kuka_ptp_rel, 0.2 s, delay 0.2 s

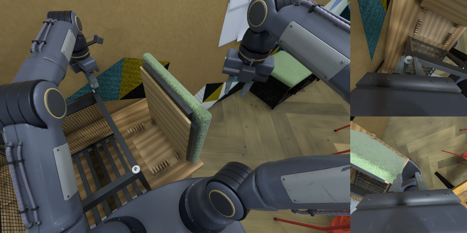R joints -17 -16 -14 102 -24 93 42, 289 -329 526, 3 0 -100, -64 -77 -2, 36. L joints -25 57 -21 38 -4 93 -51, 617 93 427, -2 5 -100, -89 -45 0, 23. Torso joints 577. Base. Camera 40 -29 881, 53 -22 -82, -38 -92 0

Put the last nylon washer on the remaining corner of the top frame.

L: PTP_REL {A1 0.00, A2 -0.95, A3 -0.07, A4 2.01, A5 -0.18, A6 -1.14, A7 -0.22}
L: GRIP(16.7)
